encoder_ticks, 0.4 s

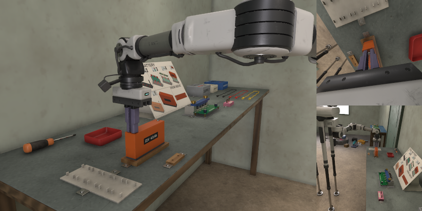R joints -70 97 95 91 83 85 -106, 745 231 105, 0 0 -100, 100 -8 0, 8. Torso joints 637. Base. Camera 318 763 323, 52 -83 -22, -85 -53 -1
1254,3151,3133,3083,2996,3010,845,8,637,0,0,2048

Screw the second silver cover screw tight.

1254,3136,3117,3081,3007,3028,1476,0,635,0,0,2048
